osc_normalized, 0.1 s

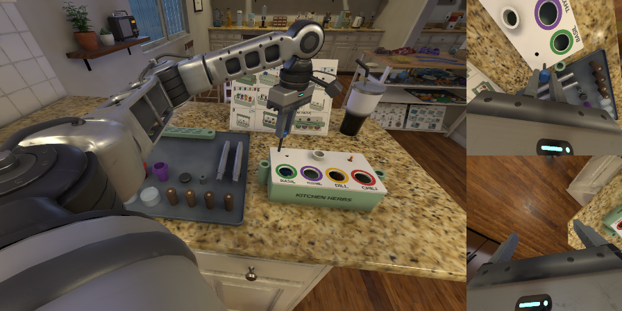R 380 -320 339, 0 0 -100, 0 100 0, 110. L 484 268 174, -1 1 -100, -100 9 1, 21. Base. Head 46 40. Camera 99 61 438, 53 55 -64, 72 -69 0

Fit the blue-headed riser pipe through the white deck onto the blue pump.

[0.000, 0.000, 0.000, 0.000, 0.000, 0.000, -1.00, 0.042, -0.028, -0.019, 0.000, 0.000, 0.000, 0.81, 0.000, 0.000, 0.000, 0.000, 0.000]
